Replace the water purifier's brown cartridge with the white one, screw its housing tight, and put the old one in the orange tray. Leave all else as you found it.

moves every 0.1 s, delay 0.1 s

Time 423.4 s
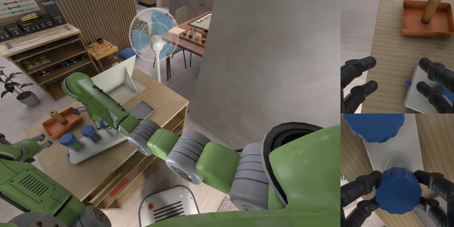C555 R422644333500600500473500596039t519474645i518528646m482527645r482474645e484602293 L362633294452578541564499577055t518535647i518464646m482465647r482536647e446624230

hold
Rt499525490i501462484m501465485r501535485
R500498499500498501500t500508498i500488497m500489497r500511497
Rt500499500i500501500m500500501r500500501
R500498499500498500500t500499500i500501500m500501500r500499500
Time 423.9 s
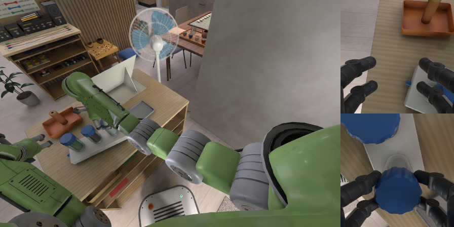C555 R422644333500600500474500596041t520472646i518529646m482528646r482472646e484603293 L362633294452578541564499577055t518535647i518464646m482465647r482536647e445624230

R500498499500497500500t500499500i500501500m500501500r500499500
R500499499500496500500t500499500i500502500m500502500
R500499499500491501500t500495500i500506500m500506500r500495500
R501499499500483501500t499491500i500507500m500509500r500491500
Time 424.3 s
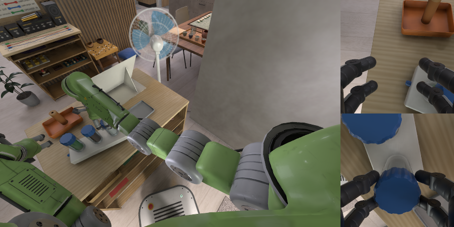C555 R422643333500600500470500595046t520470646i518532646m482531646r482469646e484602293 L362633294452578541564499577055t518535647i518464646m482465647r482536647e446624230

R502499499500468500500m500508500r500491500
R502500499500453500500t499496500m500504500r500495500
R502500499500447500500r500499500
R502500500500446500500
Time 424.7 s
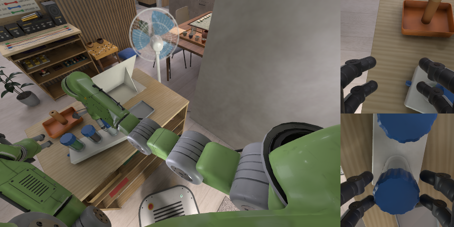C555 R421644333500600500424500565060t519461646i518538646m482539646r482461646e484602293 L363633294452578541564499577055t518535647i518464646m482465647r482536647e446624230

R501499500500446500500
R501498499500446500500
R502499498500446500500
R502499499500446500500
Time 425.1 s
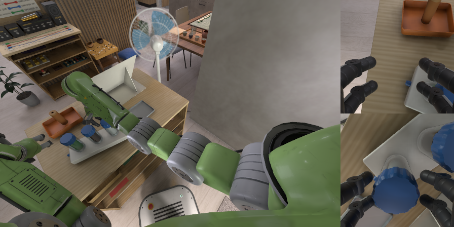C555 R421643333500600500401500489060t519461646i518538646m482539646r482461646e484601293 L363633294452578541564499577055t518535647i518464646m482465647r482536647e446624230

R501499499500446501500
R502499499500446501500
R502500499500446500500
R501499499500446500500
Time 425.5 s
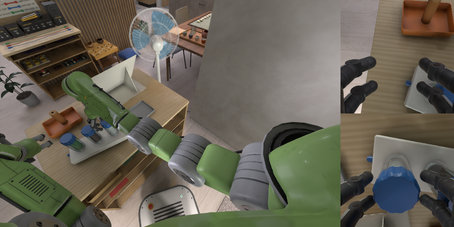C555 R422644333500600499440499420060t519461646i518538646m482538646r482461646e485600293 L363633294452578541564499577055t518535647i518464646m482465647r482536647e446624230

R501499499500446500500
R502499499500446500500
R502499499500446501500
R502499499500446501500
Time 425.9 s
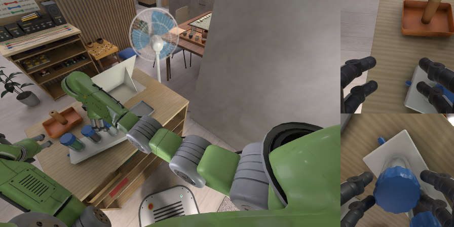C555 R421644333500600499527499404060t519461646i518538646m482539646r482461646e485597293 L363633294452578541564499577055t518535647i518464646m482465647r482536647e446624230

R502499499500446500500
R501498499501446500500
R501498499500446501500
R501499499500446501500
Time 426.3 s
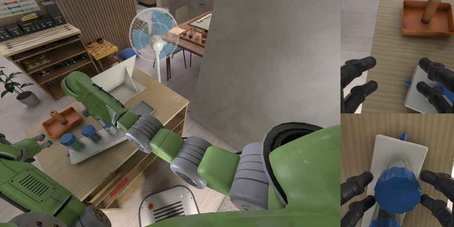C555 R421643333500600500584499446060t519461646i518538646m482539646r482461646e485595292 L363633294452578541564499577055t518535647i518464646m482465647r482536647e446624230

R502500499500446501500
R502499499500446500500
R502499500500446500500
R501499499500448501500
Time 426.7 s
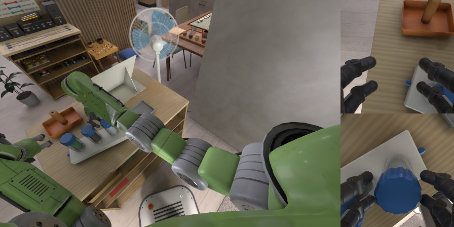C555 R422643333501600499597500525060t519461646i518538646m482539646r482462646e486591292 L363633294452578541564499577055t518535647i518464646m482465647r482536647e446624230

R501499499500458501500
R501499499500470501500
R502499499500484500500
hold
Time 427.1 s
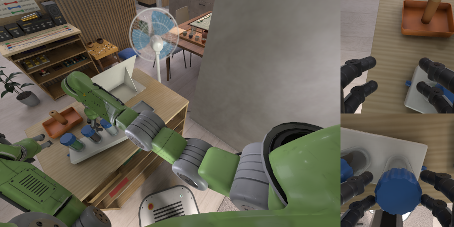C555 R422644333500600499568500574060t519461646i518538646m482539646r482462646e486589292 L363633294452578541564499577055t518535647i518464646m482465647r482536647e446624230

hold
hold
Rt500505500i500495500m500495500r500506500
Rt500511500i500489500m500489500r500511500
Rt500511500i500488500m500488500r500512500
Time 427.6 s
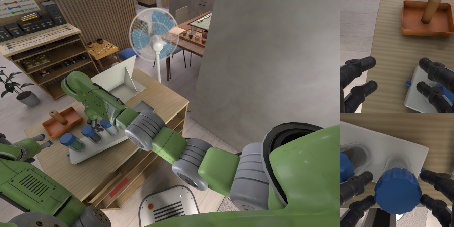C555 R422644333500600499568500574055t519464646i518535646m482536646r482465646e486589292 L363633294452578541564499577055t518535647i518464646m482465647r482536647e446624230

Rt500503500i500495500m500495500r500505500
R501499499t500513496i500479493m500479494r500521493
Rt500527490i500460482m500460483r500540482
Rt500535484i500450472m500451473r500550472
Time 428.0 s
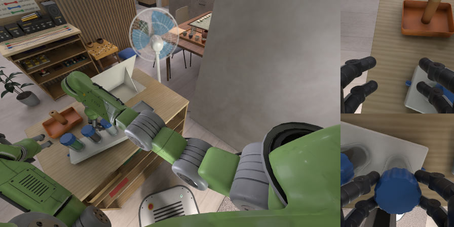C555 R422644333500600499568500574041t519472646i518529646m482529646r482471646e486589292 L363633294452578541564499577055t518535647i518464646m482465647r482536647e446624230

Ri500452473
R501498499500507501500
R501498499501521500500
R501498499501534500500
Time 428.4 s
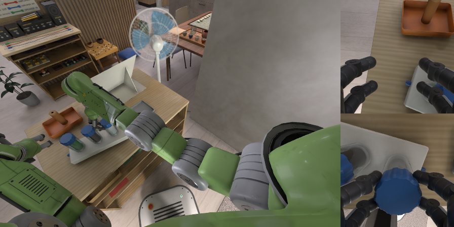C555 R422644333500600499574500568038t520474645i518528646m482528646r482473646e486590292 L363633294452578541564499577055t518535647i518464646m482465647r482536647e446624230

R501498499500544500500
R501498499500550500500
R501498499500551500500
R501498499501551500500
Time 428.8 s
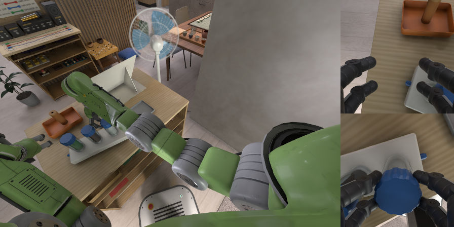C555 R422644333500600500600500506038t520474645i518528646m482528646r482473646e486593292 L363633294452578541564499577055t518535647i518464646m482465647r482536647e446624230

R501498499501551500500
R501498499500551500500
R501498499500551500500
R501498499500551499500
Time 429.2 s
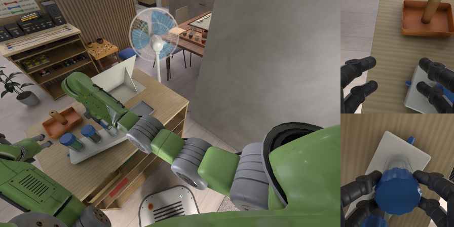C555 R422644333500600500576500435038t520474645i518528646m482528646r482473646e485597292 L363633294452578541564499577055t518535647i518464646m482465647r482536647e446624230

R500498499500551499500
R500498499500551500500
R500498499501551500500
R500498499500551499500
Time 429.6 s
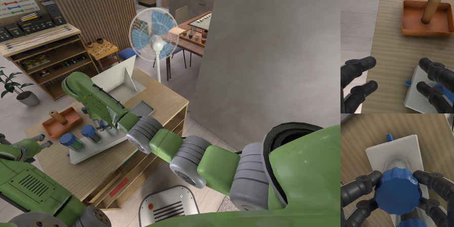C555 R421644333500600500509500400038t520474645i518528646m482528646r482473645e484599292 L362633294452578541564499577055t518535647i518464646m482465647r482536647e446624230

R500498499500551499500
R500498499500551500500
R500498499500551500500
R500498499500551500500
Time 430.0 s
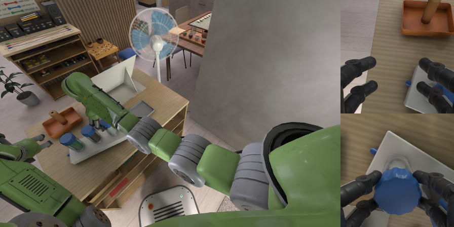C555 R422644333500600499436500423038t520474645i518528646m482528645r482473645e484600293 L362633294452578541564499577055t518535647i518464646m482465647r482536647e446624230

R500498499500551500500
R500498499500551500500
R500498499500551500500
R500498499500550500500
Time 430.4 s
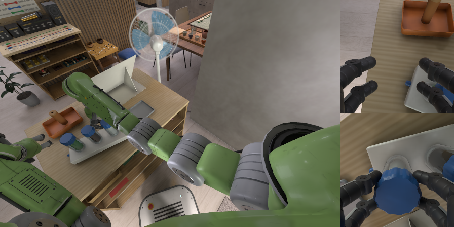C555 R422644333500600499401500489038t520474645i518528646m482528645r482473645e484601293 L362633294452578541564499577055t518535647i518464646m482465647r482536647e445624230

R500498499500551500500t498532485i501452474m501453474r501548474
R500498499500547500500i501453474m501453474r501548474
R500498500500540500500i501453474m501453474r501548474
R500498500500531500500i501453474m501453474r501548474
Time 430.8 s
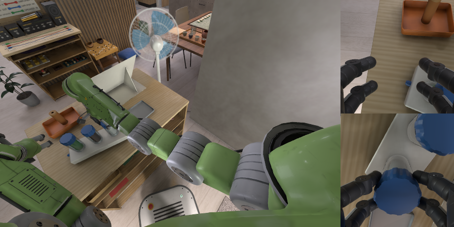C555 R421644333500600499418501558038t519473645i518527646m482528645r482472646e484602293 L362633294452578541564499577055t518535647i518464646m482465647r482536647e446624230

R500498500500524500500i501453474m501453474r501548474
R500498500500518500500i501453474m501453474r501548474
R501498500500513500500i501453474m501453474r501548474
R501498500500509500500i501453474m501452474r501548473
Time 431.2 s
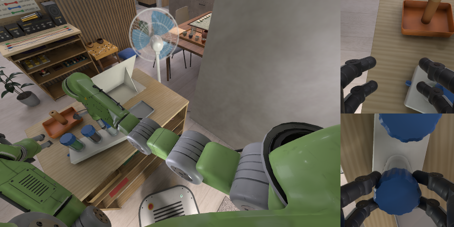C555 R421644333500600499441501581038t519473645i518527645m482528645r482472646e484602293 L362633294452578541564499577055t518535647i518464646m482465647r482536647e446624230

Ri501454475m501452474r501548473
Ri501455475m501452474r501549473
R502498500500504501500i501455475m501452474r501549473
Ri501455475m501452474r501549473
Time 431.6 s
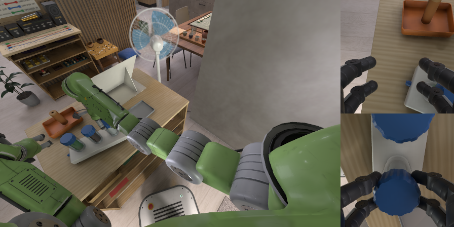C555 R421644333500600499443501582037t518473645i518526645m482528645r482471646e484602293 L363633294452578541564499577055t518535647i518464646m482465647r482536647e446624230

Ri501455475m501452474r501549473
R502498500500503500500t500517495i501475491m501473491r501528491 Lt500506500i500494500m500494500r500505500
R502498500500502500500t500501500i500499500m500499500r500501500 Lt500511500i500489500m500489500r500511500
R502498500500501500500t500499500i500501500m500501500r500499500 Lt500515500i500485500m500484500r500516500
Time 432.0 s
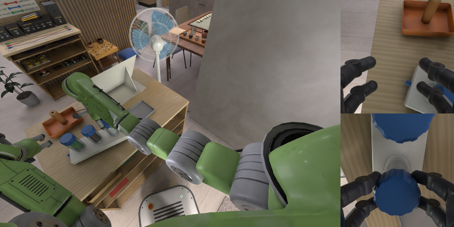C555 R421644333500600499442501582038t519473645i518526646m482529646r482471646e484602293 L363633294452578541564499577061t518539647i518461647m482462647r482538647e446624230

Rt500499500i500501500m500501500 Lt500516500i500483500m500483500r500517500
Rt500499500i500501500m500501500r500499500
Rt500499500i500502500m500502500r500499500 Lt500506500
Rt500492500i500511500m500508500r500492500
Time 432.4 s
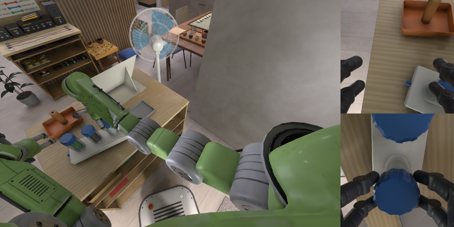C555 R422644333500600499443501582044t519469646i518529646m482531646r482468646e484602293 L363633294452578541564499577096t518556647i518444647m482444647r482556647e446624230

R502498499t499483500i500519500m500514501r500485500
R501492499t499479500i500520500m500517501r500482500
R501482499t500482500i500518500m500518500r500483500
R502473496501500502500t500489500i500512500m500514500r500488500
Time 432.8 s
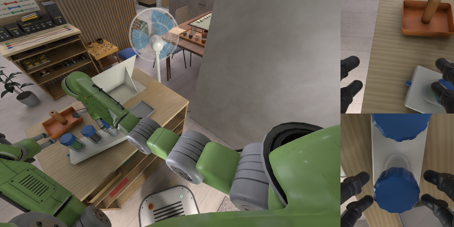C555 R421640333500600499443501582088t518447646i518551647m482549647r482449647e484600293 L363633294452578541564499577098t518557647i518443647m482443647r482557647e446624230

R504468491502499505500
R505469486504498508500
R507473481505497510500
R509477477506497512500
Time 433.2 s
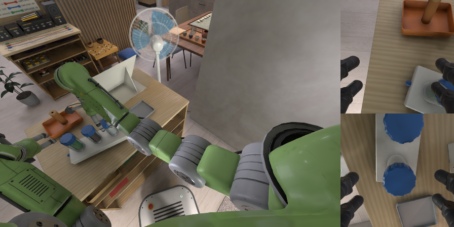C555 R422629329490599504442491581099t518442646i518557647m482557647r482443647e488602289 L363633294453578541564499577098t518557647i518443647m482443647r482557647e446624230

R509479475507497514500e521516480 Le499501501
R508480475507496514500
R508481475508496514500
R507482475508496514500
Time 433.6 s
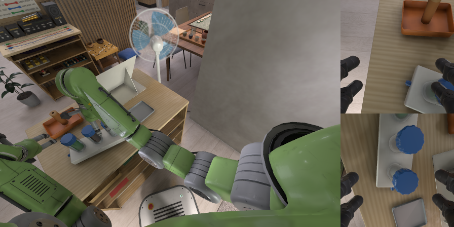C555 R424621320469594514442470576099t518442646i518557647m482558647r482443647e496613281 L362634295452578541564499577098t518557647i518443647m482443647r482557647e446625230

R506482476508497513500
R506485479507497511500
R505489484505498508500
R504492490503499505500
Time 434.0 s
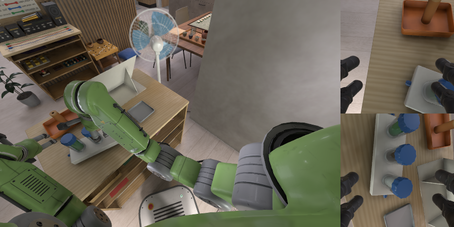C555 R426613311452585523446451568099t518442646i518557647m482558647r482443647e501620275 L362634295452578541564499577098t518557647i518443647m482443647r482557647e445625230

R502496495
hold
hold
hold
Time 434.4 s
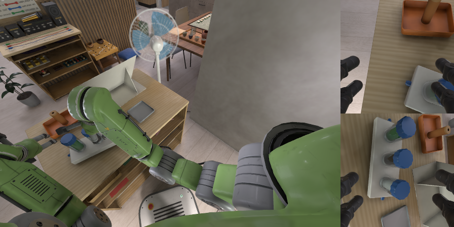C555 R427612309449583524447448567099t518442646i518557647m482558647r482443647e501621274 L362634295452578541564499577098t518557647i518443647m482443647r482557647e445625230

R502499499500500501500
hold
L502499499
L503499499
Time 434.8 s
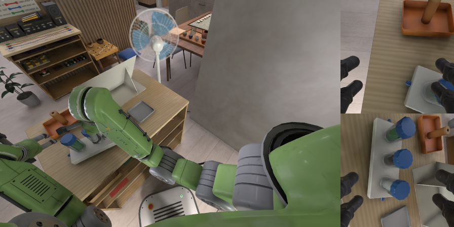C555 R427612309449582524448448567099t518442646i518557647m482558647r482443647e501621274 L362634295452578541564499577098t518557647i518443647m482443647r482557647e446625230

L502499500
hold
hold
L498489500499500499500
